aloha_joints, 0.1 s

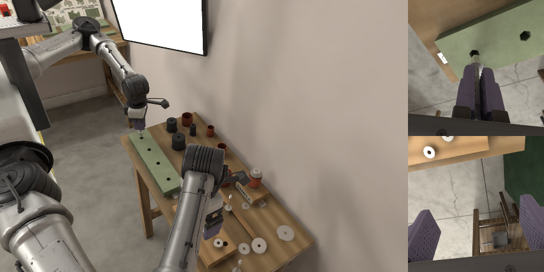R joints 103 84 -90 130 99 -99 47, 350 -390 249, 0 0 -100, 0 -100 0, 94. L joints 91 40 -105 123 82 -77 51, 410 137 98, 0 0 -100, -54 -84 0, 7. Torso joints 273. Base. Camera 131 -699 842, 42 61 -67, 85 -53 6
[1.581, 0.690, -1.834, 2.147, 1.438, -1.350, 0.896, 0.07, 1.793, 1.467, -1.567, 2.274, 1.734, -1.726, 0.819, 1.00, 0.273, 0.000, 0.000, 0.000]

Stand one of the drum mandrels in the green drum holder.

[1.575, 0.695, -1.839, 2.147, 1.428, -1.346, 0.890, 0.00, 1.793, 1.466, -1.568, 2.273, 1.733, -1.726, 0.819, 1.00, 0.273, 0.000, 0.000, 0.000]
